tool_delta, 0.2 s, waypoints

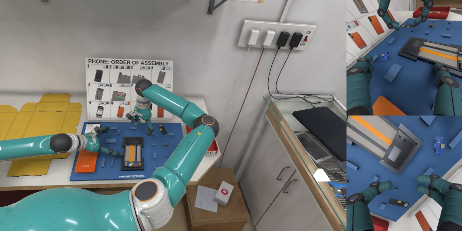R -60 793 799, -1 100 1, -69 -2 72, 46, tips 0 -32 131, 12 31 132, -12 31 132. L -180 812 728, 67 50 55, 55 17 -82, 126, tips 0 74 146, 12 -74 147, -12 -74 147. Base. Camera 849, 7 65 75, 99 -11 0

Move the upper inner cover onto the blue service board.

R530499502501500540499t500500498i500500499m500500499 L499502505502500500500t500499501 B500500500
